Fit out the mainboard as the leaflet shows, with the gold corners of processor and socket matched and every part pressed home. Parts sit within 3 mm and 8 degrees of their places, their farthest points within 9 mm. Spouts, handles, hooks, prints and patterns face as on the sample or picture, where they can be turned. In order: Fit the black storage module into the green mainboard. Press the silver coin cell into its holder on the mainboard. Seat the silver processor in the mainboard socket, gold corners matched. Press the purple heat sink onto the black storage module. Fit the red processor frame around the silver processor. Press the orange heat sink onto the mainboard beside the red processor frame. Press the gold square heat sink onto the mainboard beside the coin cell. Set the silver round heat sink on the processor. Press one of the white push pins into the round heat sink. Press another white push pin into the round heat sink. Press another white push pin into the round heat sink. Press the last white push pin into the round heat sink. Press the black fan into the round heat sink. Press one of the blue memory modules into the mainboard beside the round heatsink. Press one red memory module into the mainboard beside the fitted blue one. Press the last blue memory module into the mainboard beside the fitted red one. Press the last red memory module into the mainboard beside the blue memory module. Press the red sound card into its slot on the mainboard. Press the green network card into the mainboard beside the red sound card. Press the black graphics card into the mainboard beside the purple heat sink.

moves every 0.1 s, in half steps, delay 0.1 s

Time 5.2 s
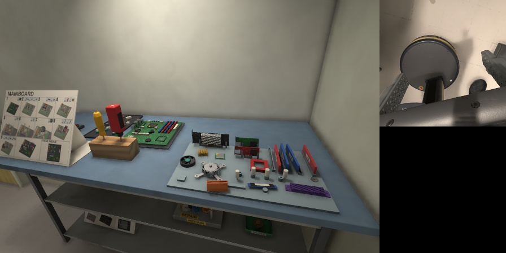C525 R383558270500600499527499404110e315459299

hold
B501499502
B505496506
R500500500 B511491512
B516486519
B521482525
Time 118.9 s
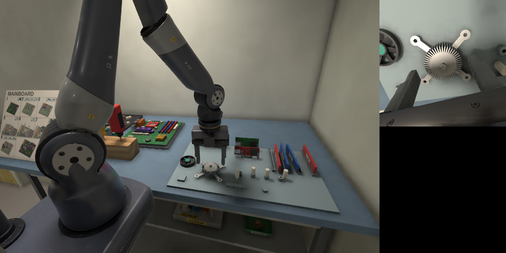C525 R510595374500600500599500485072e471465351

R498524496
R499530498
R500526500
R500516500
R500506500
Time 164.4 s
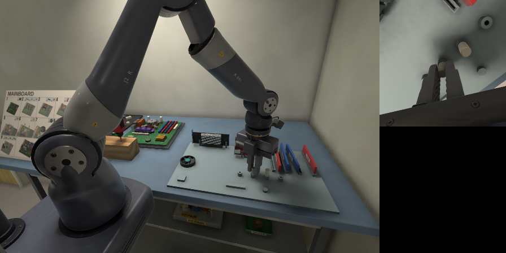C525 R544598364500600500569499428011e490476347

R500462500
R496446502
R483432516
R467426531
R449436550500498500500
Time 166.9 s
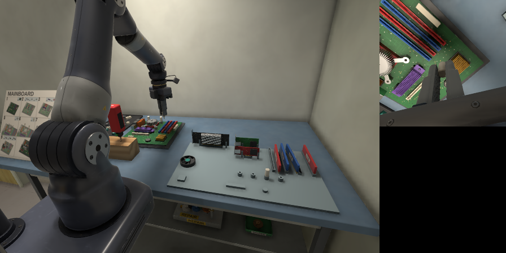C525 R459577454501600499571499429011e444474384

R437540565
R455550547
R475550525
R490538510503500501500
R497524504
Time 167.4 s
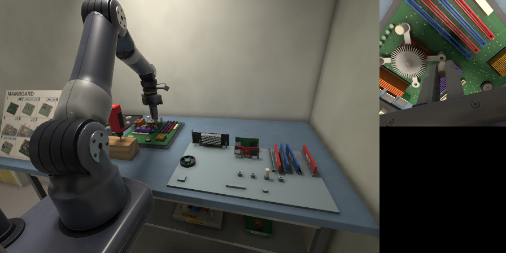C525 R448589465501600499571499429011e440482394

R501510497
R503504496
hold
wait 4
R503498496
hold
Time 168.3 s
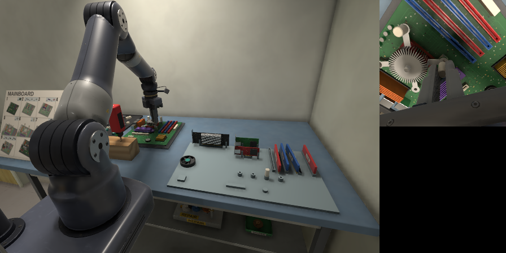C525 R448591465501600500571500429011e441484396

hold
hold
R497502495
R497506495
R498510496501498502500
R500510496
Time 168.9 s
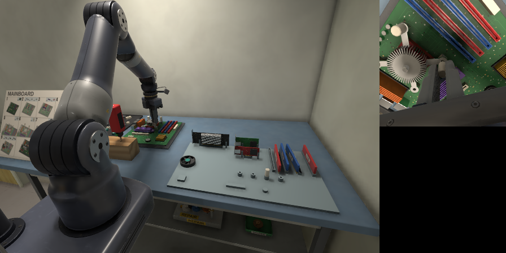C525 R448592465500600500571500429011e441484396

R501504497500500500500
hold
hold
R501506497
R502512499
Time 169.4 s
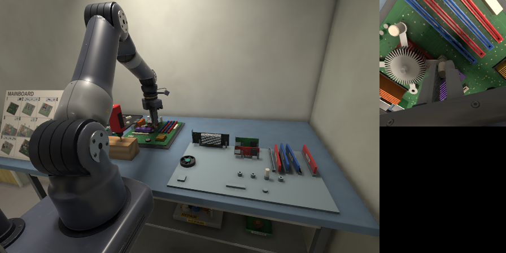C525 R448593465500600500571500430011e441485396

R501518497
R501522497
R501526497
R501528497
R501532497
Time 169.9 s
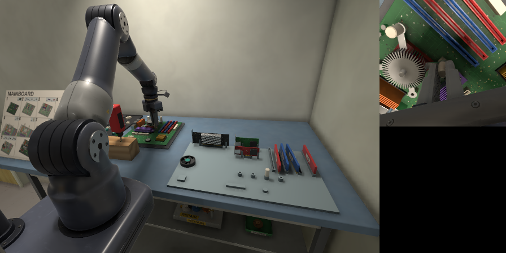C525 R448596465500600501571500430011e441486398

R501538497
hold
hold
R500520496
R500504496
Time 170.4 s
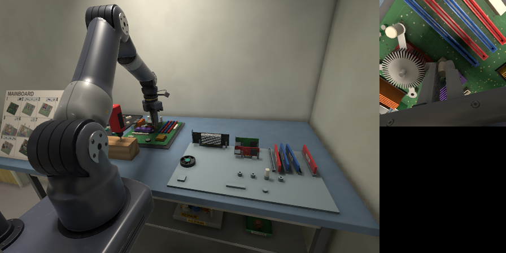C525 R448596465500600501571500430011e441486398

R500500496
hold
hold
R500500496500500500510
R500500496500500500506
